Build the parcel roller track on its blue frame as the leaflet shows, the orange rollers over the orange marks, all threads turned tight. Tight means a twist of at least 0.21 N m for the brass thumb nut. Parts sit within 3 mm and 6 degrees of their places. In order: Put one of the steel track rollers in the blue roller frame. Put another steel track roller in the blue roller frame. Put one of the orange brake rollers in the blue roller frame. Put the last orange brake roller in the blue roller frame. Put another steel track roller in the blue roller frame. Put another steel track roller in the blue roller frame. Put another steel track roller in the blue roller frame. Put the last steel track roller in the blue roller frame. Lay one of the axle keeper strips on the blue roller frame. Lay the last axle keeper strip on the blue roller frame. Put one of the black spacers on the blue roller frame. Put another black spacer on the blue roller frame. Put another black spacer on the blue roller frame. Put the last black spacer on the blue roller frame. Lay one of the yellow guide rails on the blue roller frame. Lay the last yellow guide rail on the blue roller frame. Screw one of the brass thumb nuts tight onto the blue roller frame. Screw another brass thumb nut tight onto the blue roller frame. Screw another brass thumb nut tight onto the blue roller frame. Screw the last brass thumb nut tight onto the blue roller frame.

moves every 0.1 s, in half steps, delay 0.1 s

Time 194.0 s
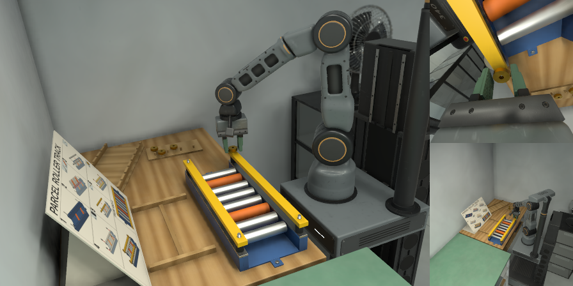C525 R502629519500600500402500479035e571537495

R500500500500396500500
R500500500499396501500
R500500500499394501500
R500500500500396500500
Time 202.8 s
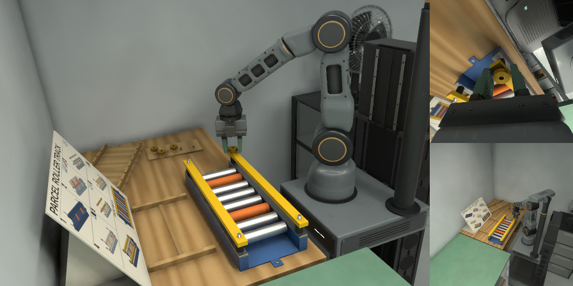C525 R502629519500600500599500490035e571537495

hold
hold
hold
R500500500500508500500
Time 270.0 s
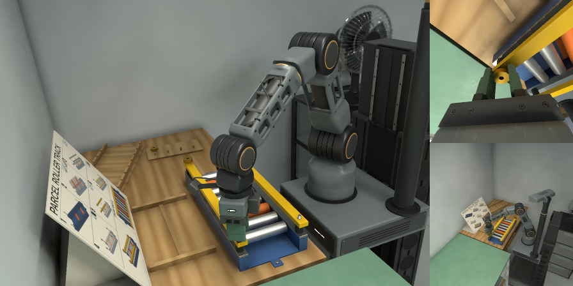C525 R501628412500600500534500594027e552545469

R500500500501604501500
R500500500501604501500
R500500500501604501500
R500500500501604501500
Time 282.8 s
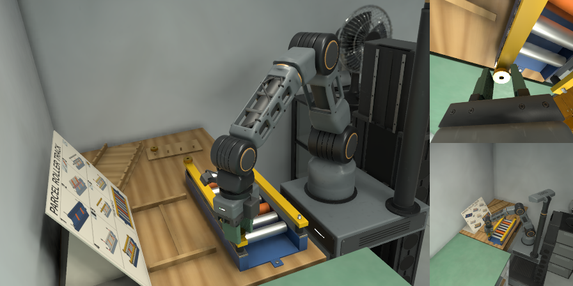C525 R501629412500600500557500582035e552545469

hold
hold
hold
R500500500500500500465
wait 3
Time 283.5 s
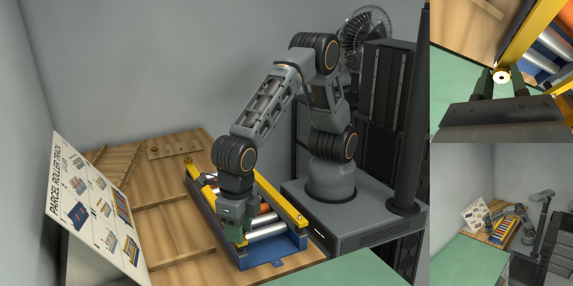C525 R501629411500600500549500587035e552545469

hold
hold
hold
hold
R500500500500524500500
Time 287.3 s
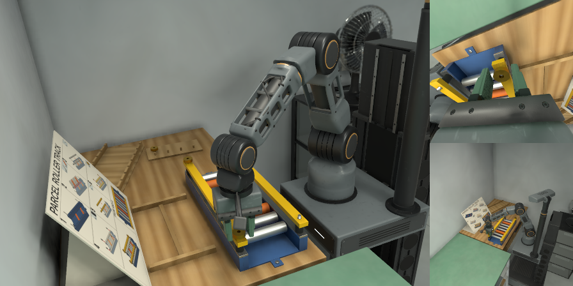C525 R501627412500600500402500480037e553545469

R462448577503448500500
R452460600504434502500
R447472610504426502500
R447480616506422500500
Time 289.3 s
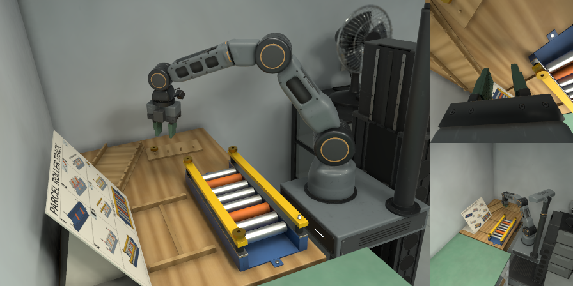C525 R446613528490599510597512481037e532551504

R444532616513424496500
R446540612511426495500
R447552607513428493500
R453570596513436496500
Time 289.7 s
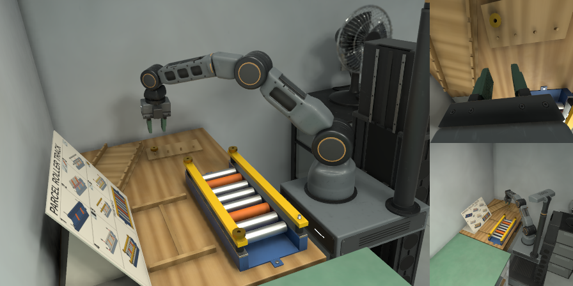C525 R434619553487598512592508537037e519566516

R461582581511446497500
R473582553507464499500
R485574525504482499500
R494544508
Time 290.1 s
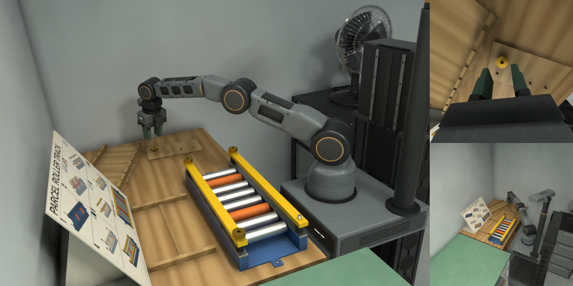C525 R426635570485598514571501571037e509588526

hold
hold
R499500499
hold
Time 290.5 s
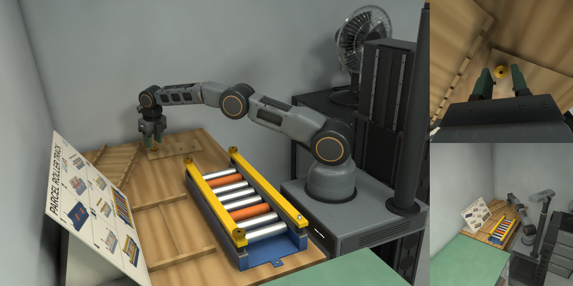C525 R425641571485598514569500572037e509590527

hold
R499514499
R500526497
R500528497
R500520500
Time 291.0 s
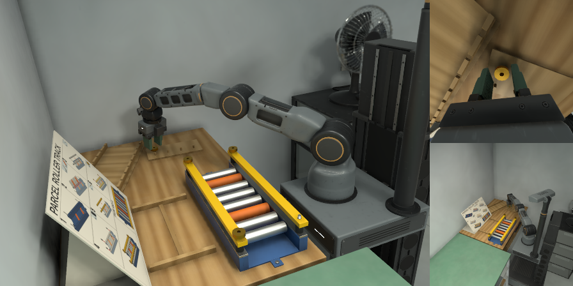C525 R425644571485598514569500572037e508591527

R500512500
hold
hold
hold
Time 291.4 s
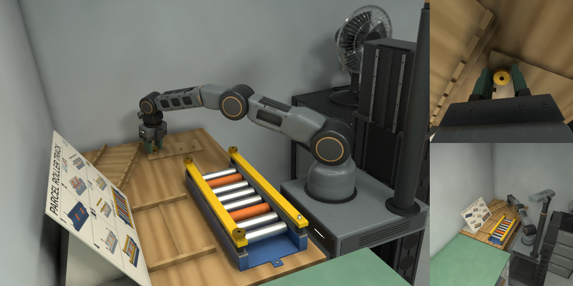C525 R425646571485598514569500572037e508591527

R500500500500498500463
hold
hold
hold
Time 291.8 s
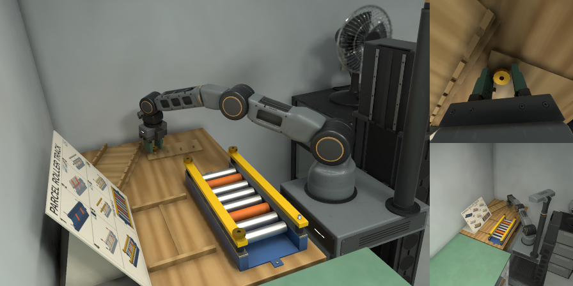C525 R425646571485598514568500573037e508591527

hold
hold
hold
hold
R501494499
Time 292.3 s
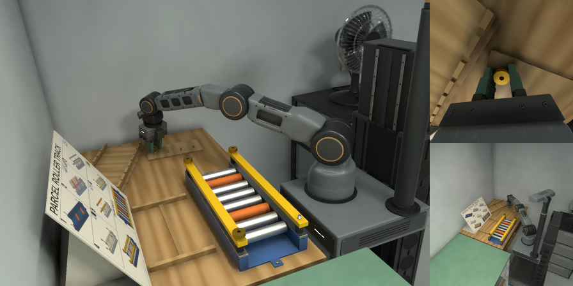C525 R425646571485598514568500573028e508591527

R506468495500498500500
R513436482500496500500
R531420457499490499500
R549420435497486497500
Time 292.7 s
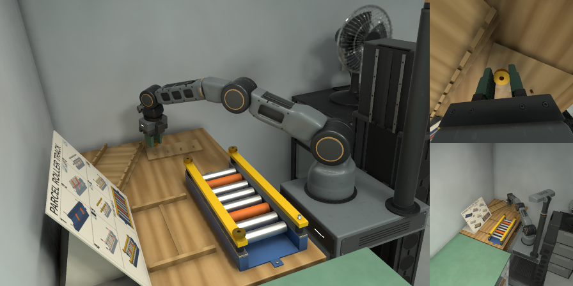C525 R427637568484598514567500575028e510585525

R562432417497486497500
R569448407496488498500
R573462403494488497500
R575470402494488497500
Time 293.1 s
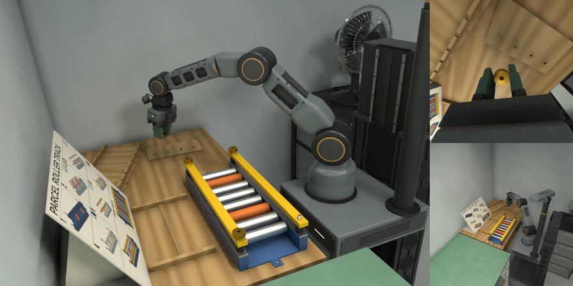C525 R441624550484598510559501581028e524561515

R575478399494488497500
R576482397496486498500
R576486397496484498500
R576490397496482496500
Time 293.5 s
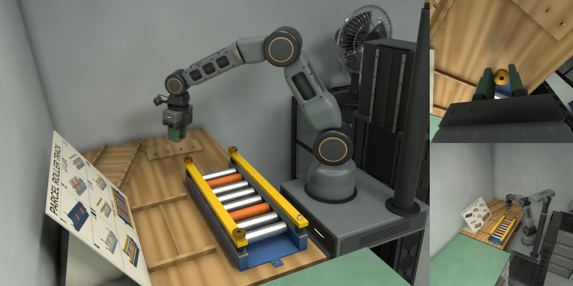C525 R458620528484599506550503586028e540546504

R576492397497482497500
R576494397496480498500
R575496399496476498500
R574498397497474497500
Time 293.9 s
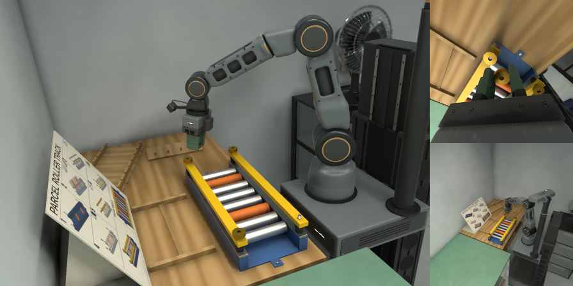C525 R475618506484599502537504593028e558539496

R575498396499470499500
R576500397497468500500
R576500397497464500500
R575500396497460500500
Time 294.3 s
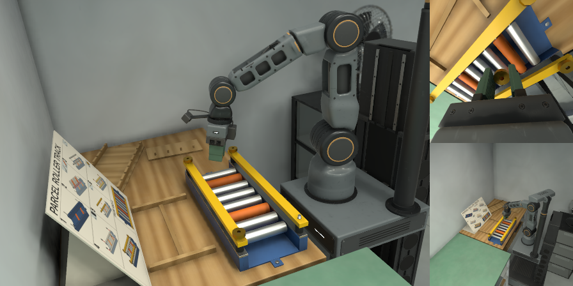C525 R491618484484599497515505599028e574537494

R575502396500456500500
R575502396501452501500
R575502396500450503500
R575504396500448503500
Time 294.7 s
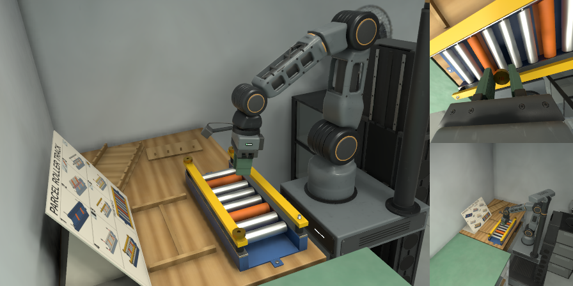C525 R508619462485599493482504598028e585538498

R576506397500444503500
R575508396500444503500
R574512397501450504500
R571516403498456504500
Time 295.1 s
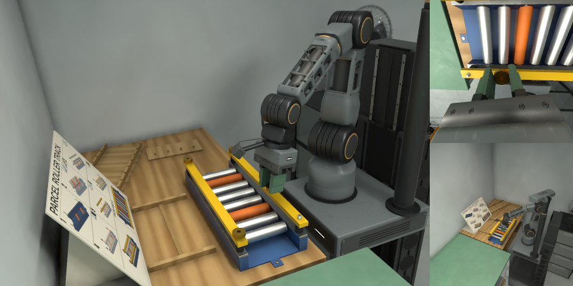C525 R524620440485598489445501583028e584538503

R557520421499468501500
R541524442499480501500
R522516468
R509506489
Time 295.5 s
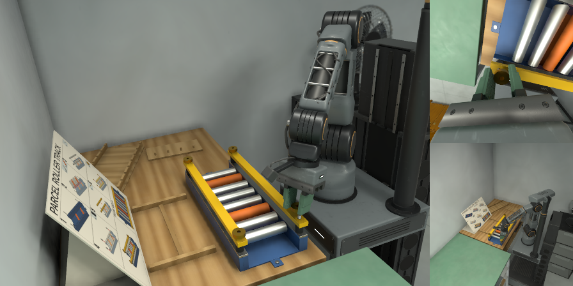C525 R536625425485598486429500570028e578538499

R500500497
hold
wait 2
R500502500
R500506500
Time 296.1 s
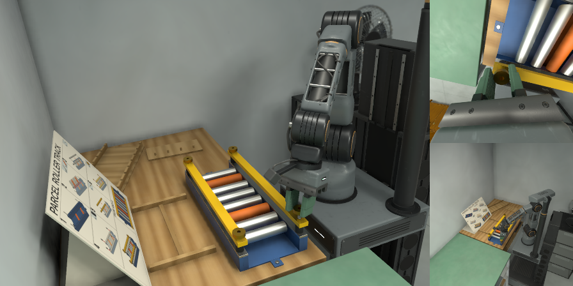C525 R536625424486598485429500570028e577537498

R501508501
R500508500
R500506500
R499506501500506500500
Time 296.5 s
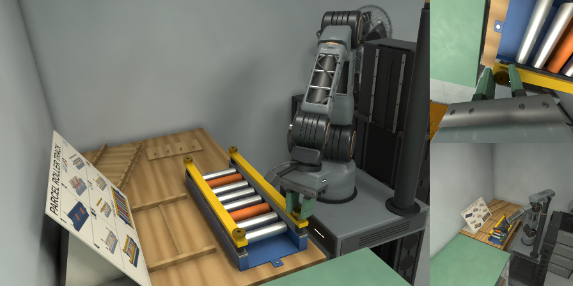C525 R536627424486598485429500570028e577537497

R499504501500542500500
R497500503500582500500
R498500504500600500500
R498500504500604500500
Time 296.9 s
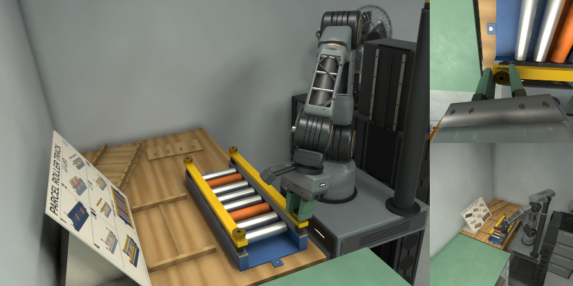C525 R536627425482598490453500589028e576537496

R498500504500604500500
R500500503500604500500
R501500504500604500500
R501500504500602500500
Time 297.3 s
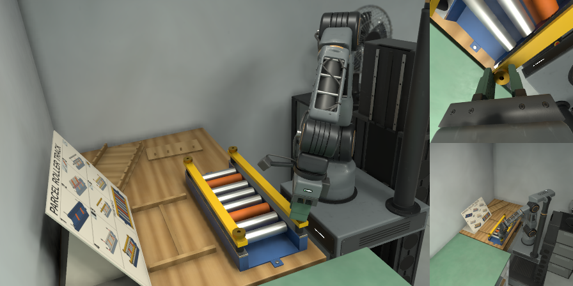C525 R536628425481598505530501596028e574537490

R503500503500602500500
R503500503500604500500
R503500503500604500500
R503500503500604500500
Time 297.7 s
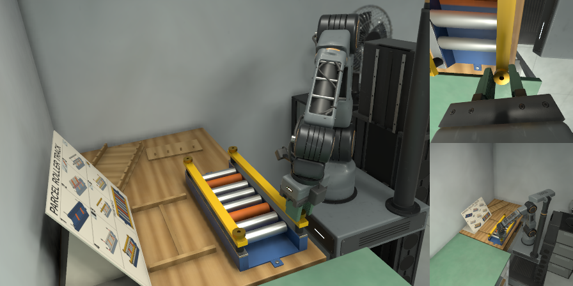C525 R536628426491598517588500547028e571538485

R503500500500602500500
R503500500500602500500
R503500500500604500500
R503500500500604500500
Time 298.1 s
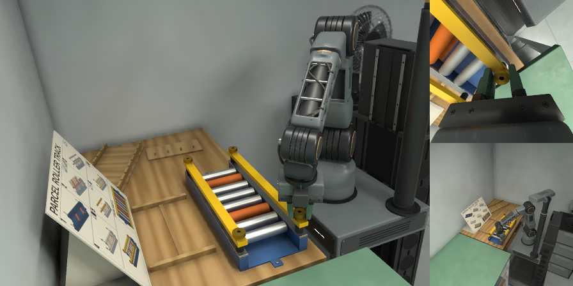C525 R537628426506598518596500472028e569538482

R501500499500602500500
R501500499500602500500
R501500499500604500500
R500500497500604500500
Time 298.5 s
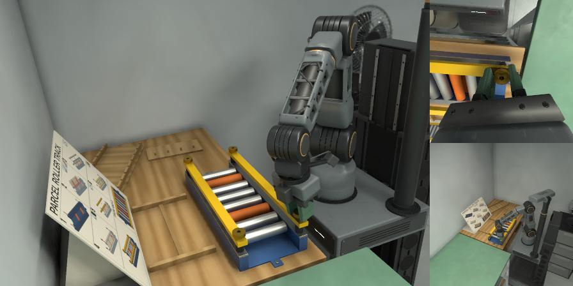C525 R538628426517598509549499413028e569538483

R500500497500602500500
R500500497500602500500
R499500499500604500500
R499500499501604499500
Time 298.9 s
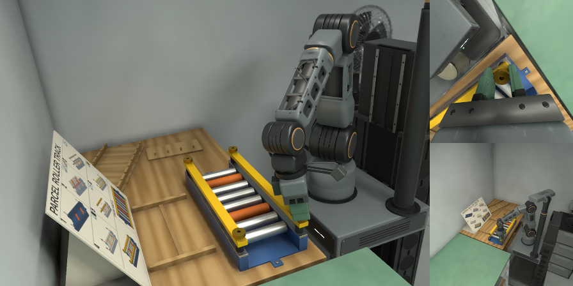C525 R538628425519598493473499404028e571538488

R497500497503602500500
R496500498501602501500
R497500500500604500500
R497500500500604500500
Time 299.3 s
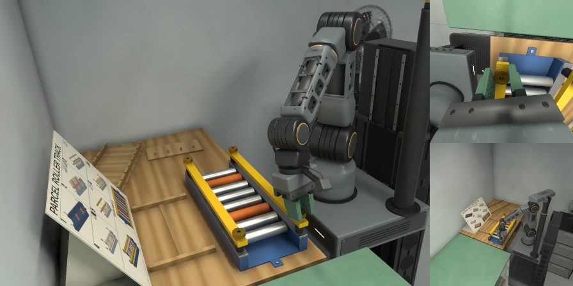C525 R537628424510598482413499450028e575537493

R496500501500604500500
R496500501500596500500
R499500501500560500500
hold
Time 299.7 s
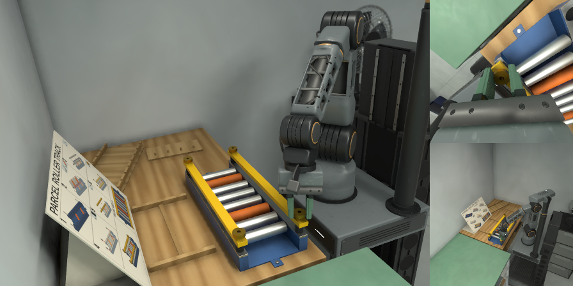C525 R537628424495598480403500524028e577537497

hold
hold
R500500500500500500512
hold
hold
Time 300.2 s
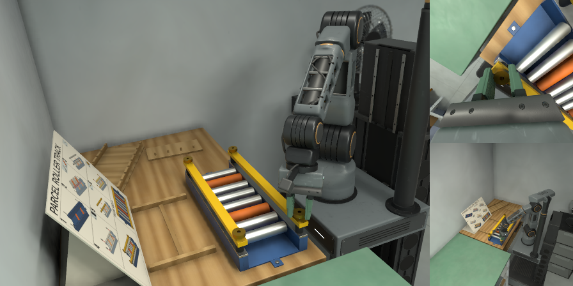C525 R536628424493598480406500533028e577537497

hold
hold
hold
R501500501504476499500
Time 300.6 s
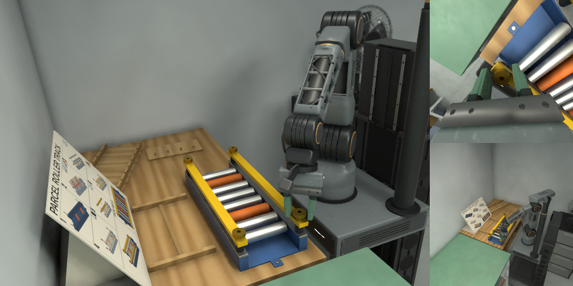C525 R537628424493598480406500533040e577537497

R501502501509432497500
R501502501513402499500
R501500501513394502500
R503500503513392505500
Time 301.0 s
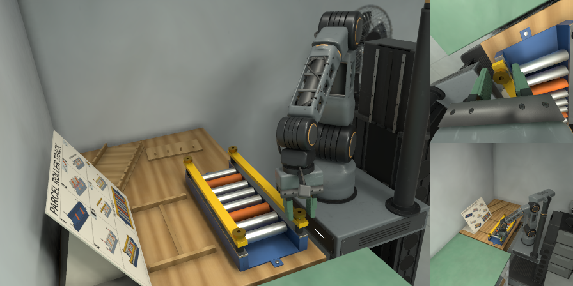C525 R537628424502599486402500480040e575537494

R500500503511392506500
R499500501510392507500
R497500503510392510500
R499500501505392509500
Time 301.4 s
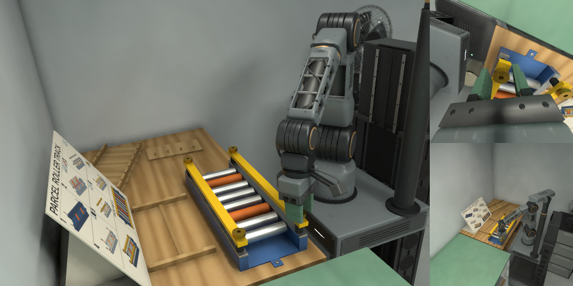C525 R537628425503600498447500415040e573537490

R500500500501392504500
R500500500500392500500
R501500501499392499500
R500500500499392499500
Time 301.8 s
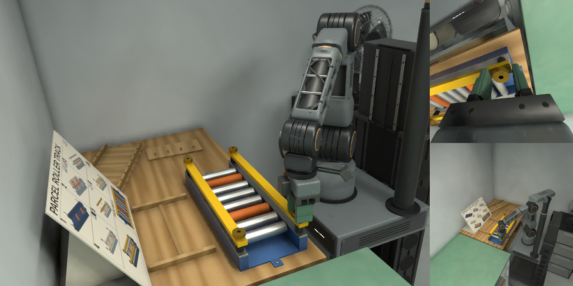C525 R537628425500600500526500403040e573537489

R499500501500394500500
R499500501500392500500
R500500500500392500500
R500500500500392500500
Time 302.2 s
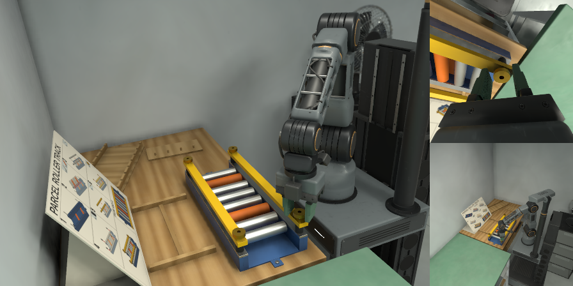C525 R537628425500600500588500453040e573537490

R500500500501392499500
R500500500501392499500
R500500500499392499500
R500500500499392499500
